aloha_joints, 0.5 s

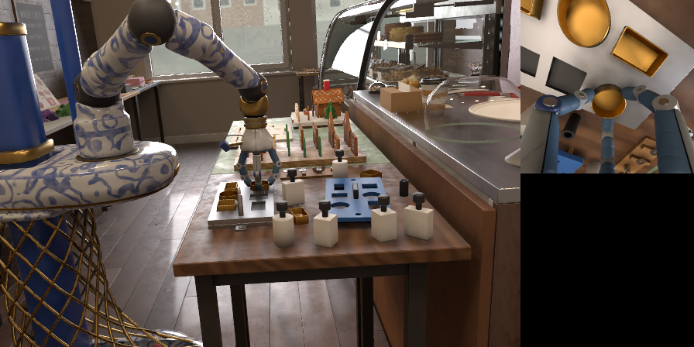R joints -129 -62 -114 120 -74 57 -32, 451 6 38, -1 0 -100, 0 100 0, 44, tips 0 -28 146, 27 15 146, -26 16 146. Torso joints 551. Base. Camera 535 -1208 411, -6 96 -27, 100 4 -7
[-2.257, -1.086, -1.981, 2.092, -1.284, 1.003, -0.550, 0.31, 0.000, -0.028, 0.146, 0.027, 0.015, 0.146, -0.026, 0.016, 0.146, 0.551, 0.000, 0.000, 0.000]

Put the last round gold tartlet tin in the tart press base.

[-2.257, -1.085, -1.979, 2.091, -1.281, 1.005, -0.552, 0.36, 0.000, -0.032, 0.146, 0.031, 0.017, 0.146, -0.029, 0.018, 0.146, 0.551, 0.000, 0.000, 0.000]
